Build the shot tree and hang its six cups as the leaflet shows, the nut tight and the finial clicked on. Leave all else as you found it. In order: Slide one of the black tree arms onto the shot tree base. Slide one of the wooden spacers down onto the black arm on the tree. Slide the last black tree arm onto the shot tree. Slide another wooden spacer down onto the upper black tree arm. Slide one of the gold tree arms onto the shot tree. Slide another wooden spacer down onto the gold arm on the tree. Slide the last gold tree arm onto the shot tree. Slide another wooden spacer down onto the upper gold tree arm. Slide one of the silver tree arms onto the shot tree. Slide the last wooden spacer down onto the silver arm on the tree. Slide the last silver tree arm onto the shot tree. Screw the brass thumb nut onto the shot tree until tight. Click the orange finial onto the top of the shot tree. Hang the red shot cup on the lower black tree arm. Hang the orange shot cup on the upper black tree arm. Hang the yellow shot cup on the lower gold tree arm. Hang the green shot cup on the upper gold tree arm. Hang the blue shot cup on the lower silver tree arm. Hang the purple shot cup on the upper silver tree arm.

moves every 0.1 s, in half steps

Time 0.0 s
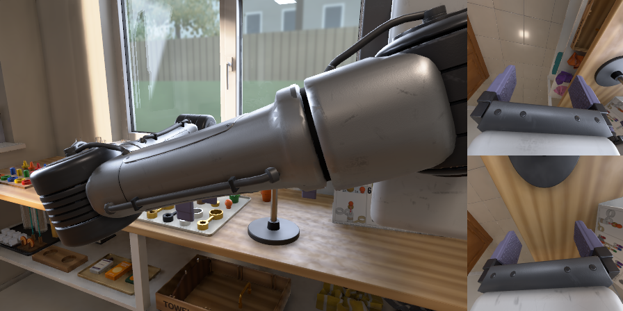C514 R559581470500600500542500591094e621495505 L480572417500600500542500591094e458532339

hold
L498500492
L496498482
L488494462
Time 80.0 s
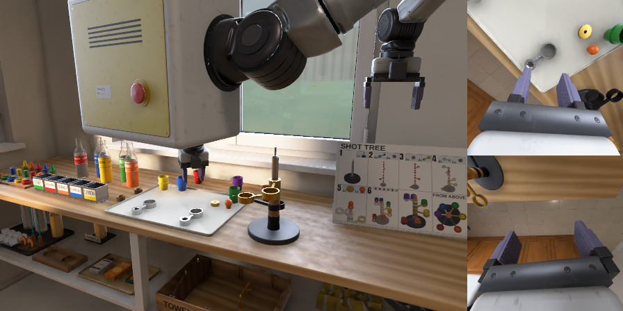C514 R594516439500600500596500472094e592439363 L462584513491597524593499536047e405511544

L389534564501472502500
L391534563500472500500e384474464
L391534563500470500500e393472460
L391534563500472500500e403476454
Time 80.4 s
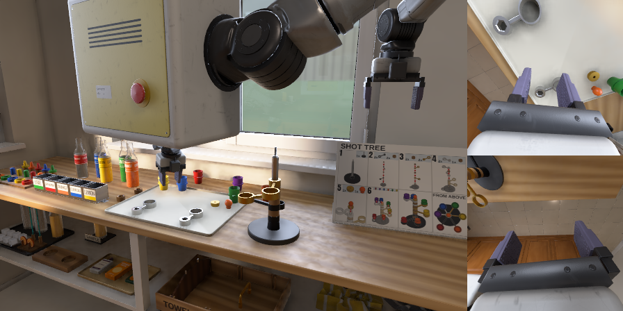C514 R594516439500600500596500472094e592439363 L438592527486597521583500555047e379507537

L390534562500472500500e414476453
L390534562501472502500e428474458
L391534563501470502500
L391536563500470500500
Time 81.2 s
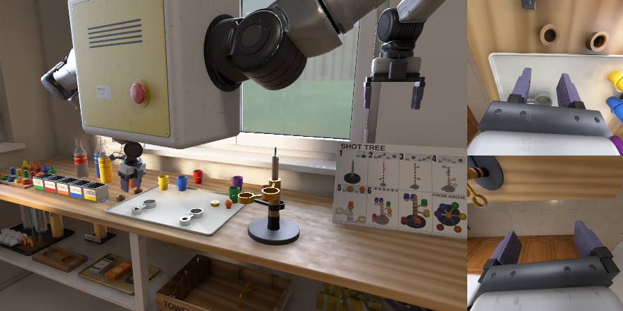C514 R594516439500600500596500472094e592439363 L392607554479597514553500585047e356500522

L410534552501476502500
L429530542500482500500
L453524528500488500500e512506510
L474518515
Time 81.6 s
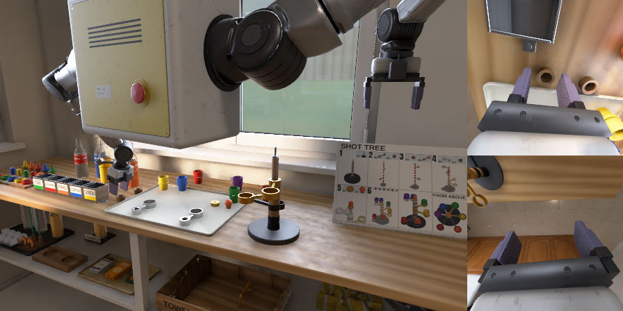C514 R594516439500600500596500472094e592439363 L379613561477597511543500590047e357501523

L493510508502498499500
hold
hold
hold
hold
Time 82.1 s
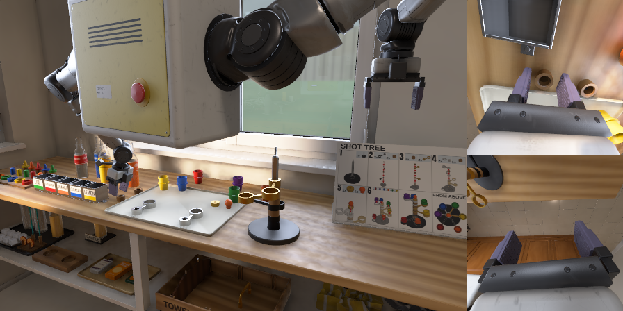C514 R594516439500600500596500472094e592439363 L378614562477597511542500591047e358502523

hold
L502512499
L503524501
L503532501498500501500
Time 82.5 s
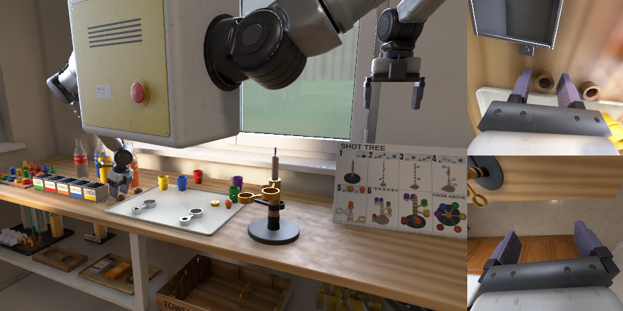C514 R594516439500600500596500472094e592439363 L378618562477597511542500591047e359503524

L503530501498500501486
L500520500
L500508500
L500502500
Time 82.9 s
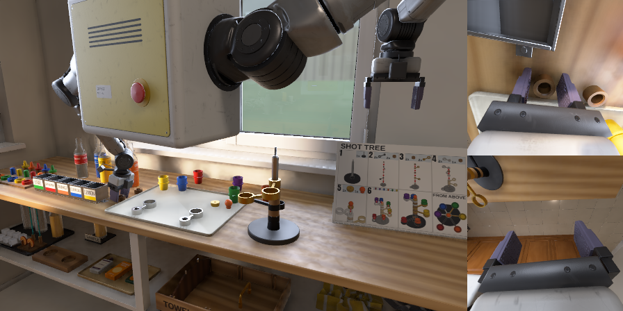C514 R594516439500600500596500472094e592439363 L378621562476597510542501591047e362506526

hold
hold
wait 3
L500490500
L504476500500502500500
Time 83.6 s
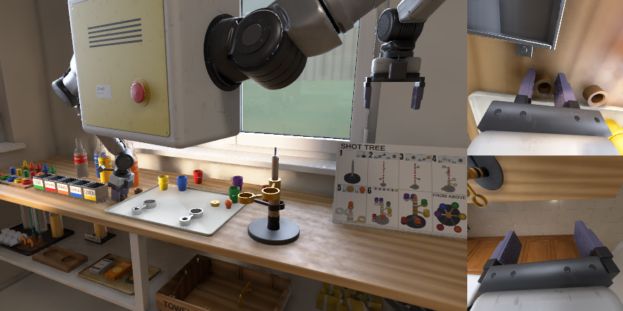C514 R594516439500600500596500472094e592439363 L378621562476597510542501591035e362506526

L523462497502514499500
L546454493500528500500
L574450488500544500500
L593450485500556500500
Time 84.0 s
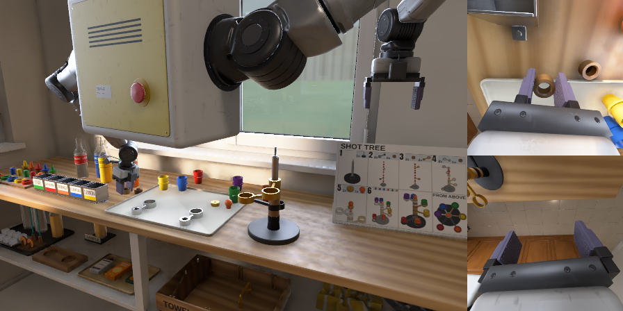C514 R594516439500600500596500472094e592439363 L388611561479597515559500581035e358501524

L607450482500564500500
L615452479500570500500e514490515
L619452474500572500500
L617452471500572500500
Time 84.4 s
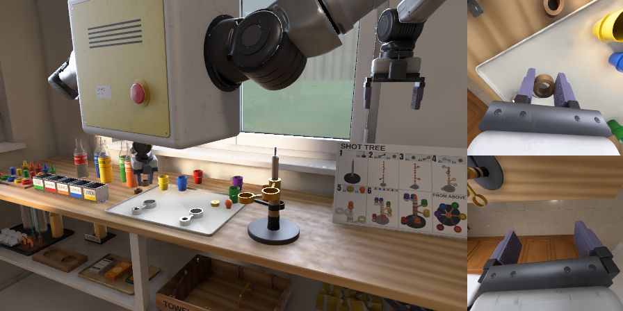C514 R594516439500600500596500472094e592439363 L408602557487597523587500548035e361500526

L615454465498570501500
L614452463499570498500
L612452460499570498500
L610452456500570500500e548494534
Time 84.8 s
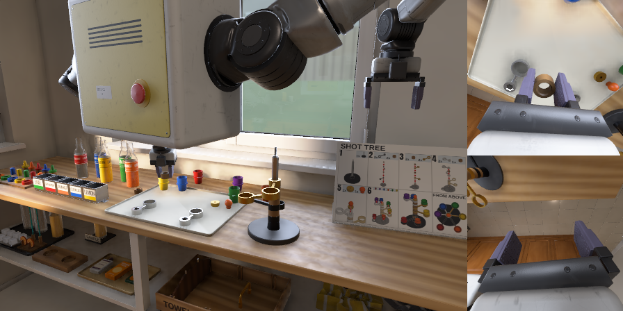C514 R594516439500600500596500472094e592439363 L435590548502597526600500492035e367500531

L613452453500572500500e560490539
L611452454500572500500e564488539
L607452451498570501500e571488539
L608452448497570499500e577484538
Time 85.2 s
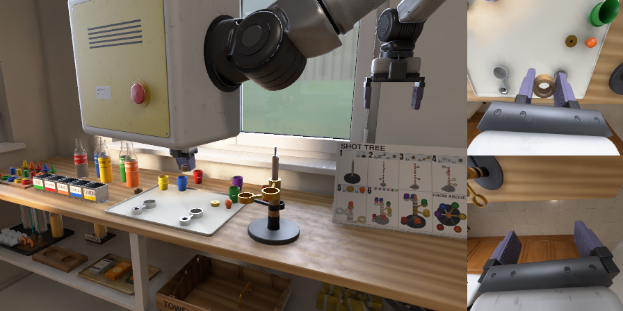C514 R594516439500600500596500472094e592439363 L459580537514597521582501443035e381497539

L609452446499570498500e585482536
L607452445500570500500e595478533
L607450445500570500500e597472530
L604450444499572498500e601464523
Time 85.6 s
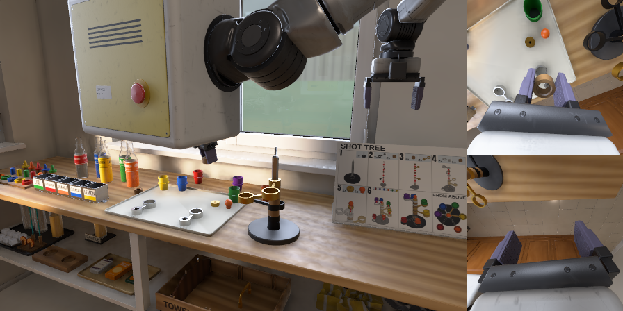C514 R594516439500600500596500472094e592439363 L482570525523597511542500409035e401493546

L603452442499572498500e607462518
L601452438500570500500e612462509
L602452436500570500500e613464502
L598452433500572500500e609466495
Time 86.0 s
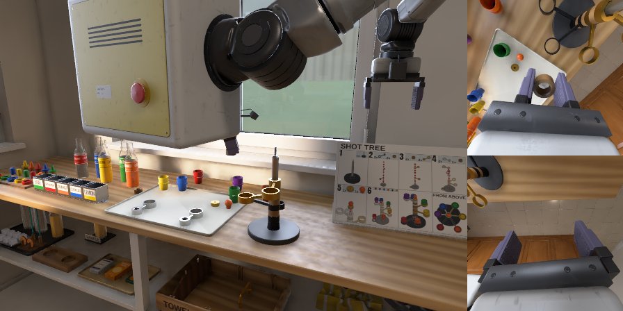C514 R594516439500600500596500472094e592439363 L503559512525597498491500400035e424484548

L595452430499572498500e607464487
L591452428497570499500e606470479
L587454428500568500500
L577462430500564500500
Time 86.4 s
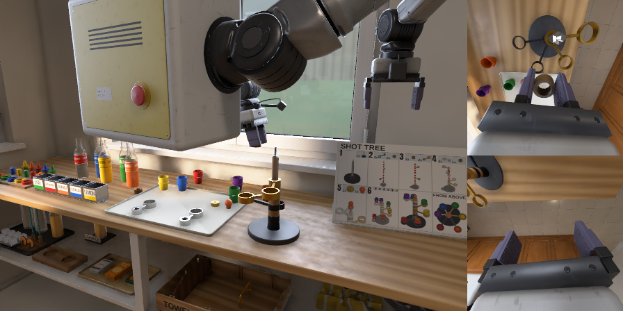C514 R594517439500600500596500472094e592440363 L520551499522597486448500415035e447478544

L566470440499554498500
L551482454499542498500
L532496471500528500500
L517506485500516500500
